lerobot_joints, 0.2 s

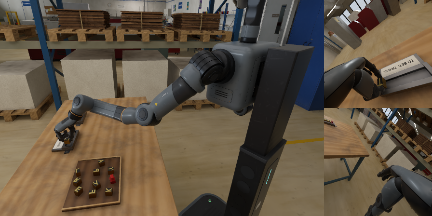R joints 2 -1 -1 144 -2 -108 0, 432 -259 1064, 0 0 -100, 100 0 0, 96, tips 17 -13 122, 29 106 123, 6 107 125, -18 107 121. L joints 26 31 9 54 -8 -69 66, 581 620 876, 1 -1 -100, -25 -97 1, 9, tips 16 -29 123, 25 -64 125, 6 -45 64, -13 -42 57. Torso joints 740. Base. Camera -327 781 1445, 68 -60 -43, -65 -76 2
{"right_j1.pos": 1.7, "right_j2.pos": -1.0, "right_j3.pos": -1.3, "right_j4.pos": 143.7, "right_j5.pos": -1.9, "right_j6.pos": -108.4, "right_j7.pos": 0.2, "right_grip.pos": 100, "right_thumb_x.pos": 16.8, "right_thumb_y.pos": -12.7, "right_thumb_z.pos": 121.9, "right_index_x.pos": 29.1, "right_index_y.pos": 106.0, "right_index_z.pos": 123.5, "right_middle_x.pos": 5.6, "right_middle_y.pos": 107.0, "right_middle_z.pos": 124.6, "right_ring_x.pos": -18.0, "right_ring_y.pos": 106.8, "right_ring_z.pos": 121.1, "left_j1.pos": 26.3, "left_j2.pos": 31.3, "left_j3.pos": 8.8, "left_j4.pos": 54.0, "left_j5.pos": -7.6, "left_j6.pos": -69.2, "left_j7.pos": 65.8, "left_grip.pos": 10, "left_thumb_x.pos": 16.4, "left_thumb_y.pos": -28.5, "left_thumb_z.pos": 123.1, "left_index_x.pos": 25.0, "left_index_y.pos": -64.0, "left_index_z.pos": 124.6, "left_middle_x.pos": 5.6, "left_middle_y.pos": -44.9, "left_middle_z.pos": 63.7, "left_ring_x.pos": -13.5, "left_ring_y.pos": -42.1, "left_ring_z.pos": 56.6, "t1.pos": 740.0, "forward.pos": 0.0, "left.pos": 0.0, "turn_left.pos": 0.0}

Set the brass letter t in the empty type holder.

{"right_j1.pos": 1.7, "right_j2.pos": -1.0, "right_j3.pos": -1.2, "right_j4.pos": 143.7, "right_j5.pos": -1.9, "right_j6.pos": -108.3, "right_j7.pos": 0.2, "right_grip.pos": 100, "right_thumb_x.pos": 16.8, "right_thumb_y.pos": -12.7, "right_thumb_z.pos": 121.9, "right_index_x.pos": 29.1, "right_index_y.pos": 105.9, "right_index_z.pos": 123.5, "right_middle_x.pos": 5.6, "right_middle_y.pos": 107.0, "right_middle_z.pos": 124.6, "right_ring_x.pos": -18.0, "right_ring_y.pos": 106.8, "right_ring_z.pos": 121.1, "left_j1.pos": 26.3, "left_j2.pos": 31.1, "left_j3.pos": 8.6, "left_j4.pos": 53.2, "left_j5.pos": -7.8, "left_j6.pos": -68.4, "left_j7.pos": 66.2, "left_grip.pos": 0, "left_thumb_x.pos": 19.6, "left_thumb_y.pos": -42.4, "left_thumb_z.pos": 119.2, "left_index_x.pos": 24.1, "left_index_y.pos": -50.1, "left_index_z.pos": 120.1, "left_middle_x.pos": 5.6, "left_middle_y.pos": -44.9, "left_middle_z.pos": 63.7, "left_ring_x.pos": -13.3, "left_ring_y.pos": -41.4, "left_ring_z.pos": 57.0, "t1.pos": 740.1, "forward.pos": -0.1, "left.pos": 0.0, "turn_left.pos": 0.0}
